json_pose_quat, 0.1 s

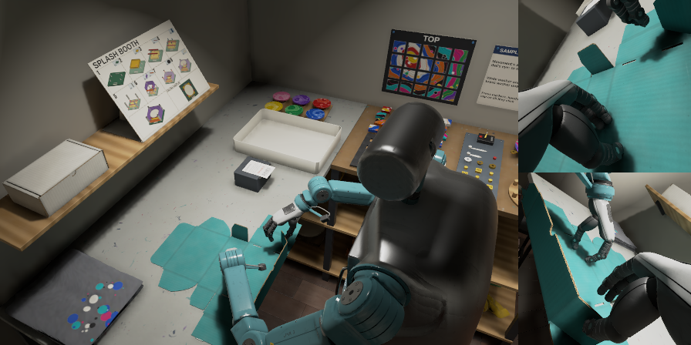R 424 -137 67, 16 15 -98, 73 65 22, 39, tips 15 18 124, 21 72 125, 4 72 125. L 501 27 17, 0 -1 -100, -66 75 -1, 32, tips 15 -24 124, 21 -71 125, 4 -71 125. Base. Camera 0 692 1129, 39 -66 -64, -88 -47 -5
{"right": {"position": [0.424, -0.137, 0.067], "rotation": [0.043, 0.407, 0.907, 0.103], "gripper": 0.039, "thumb": [0.015, 0.018, 0.124], "index": [0.021, 0.072, 0.125], "middle": [0.004, 0.072, 0.125]}, "left": {"position": [0.501, 0.027, 0.017], "rotation": [0.001, -0.355, 0.935, -0.004], "gripper": 0.032, "thumb": [0.015, -0.024, 0.124], "index": [0.021, -0.071, 0.125], "middle": [0.004, -0.071, 0.125]}, "base": [0.000, 0.000, 0.000]}

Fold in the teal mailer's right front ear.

{"right": {"position": [0.435, -0.112, 0.068], "rotation": [0.032, 0.408, 0.909, 0.076], "gripper": 0.036, "thumb": [0.015, 0.022, 0.124], "index": [0.021, 0.072, 0.126]}, "left": {"position": [0.498, 0.031, 0.004], "rotation": [-0.002, -0.355, 0.935, 0.002], "gripper": 0.035, "thumb": [0.015, -0.022, 0.124], "index": [0.021, -0.072, 0.126]}}
